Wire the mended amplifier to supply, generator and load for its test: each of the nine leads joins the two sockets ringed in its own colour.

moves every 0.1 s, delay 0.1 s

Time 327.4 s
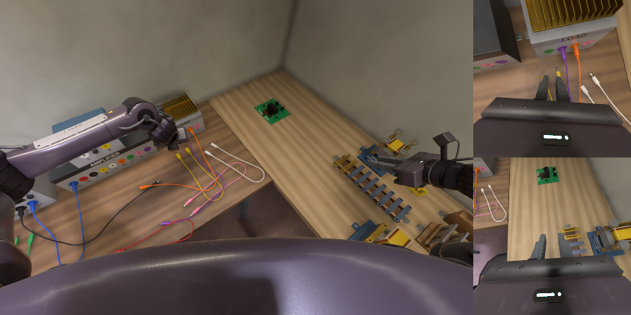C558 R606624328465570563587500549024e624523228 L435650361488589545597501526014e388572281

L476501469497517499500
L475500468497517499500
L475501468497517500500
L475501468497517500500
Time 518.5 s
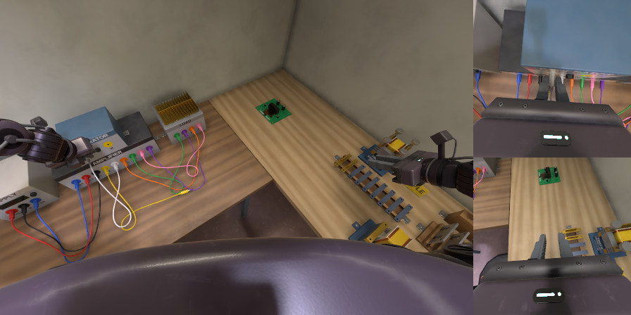C557 R605624330465569563587500549024e621515241 L368635336472587540583501556012e367551240

L497499503502499500500
L499500501
L500500499501500500500
L500500499
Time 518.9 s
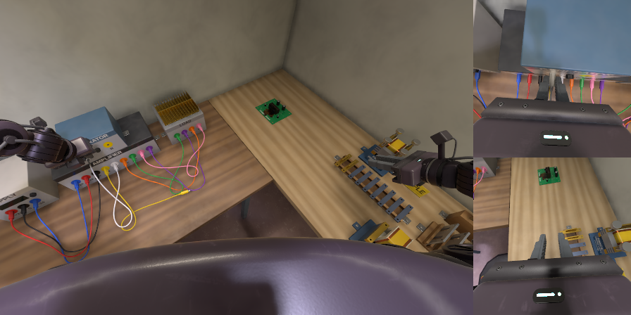C558 R605624330465569563587500549024e622515240 L368635335472587540582500557012e368551238

hold
hold
L500500499500500500512
hold
hold
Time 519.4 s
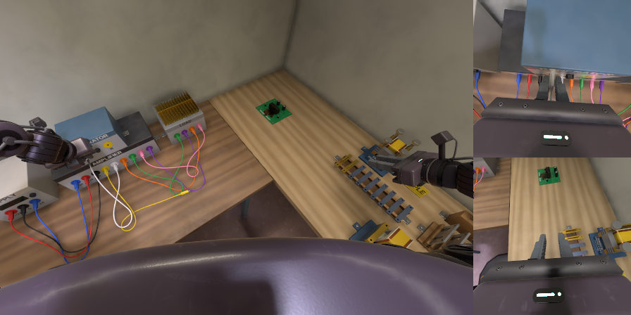C558 R606624329465570563587500549024e622515240 L369635334472587541582500557012e368551238

hold
hold
hold
L502495497
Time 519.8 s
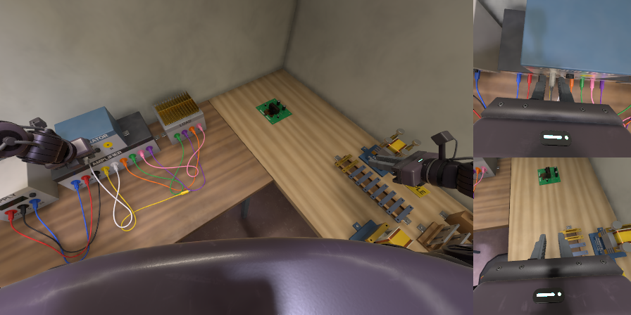C558 R606624329465569563587500549024e622514240 L369635334472587541582500557024e368551237

L504487493
L511481488500501500500
L520480483500504499500
L525485484499509499500
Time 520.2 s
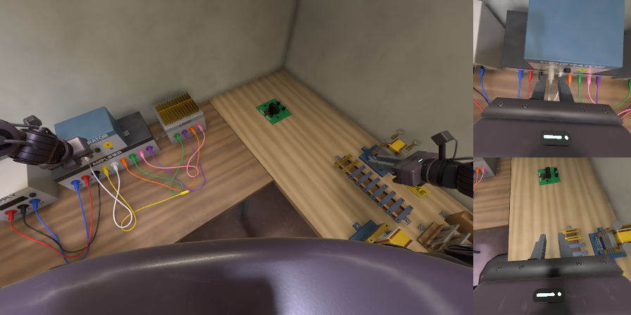C558 R606624329465569563587500549024e622514239 L373629331472587541583500555024e368550234

L525495487498514499500
L524503490497517499492
L523507492497517499500e501502493
L523509493498517499500e501503495
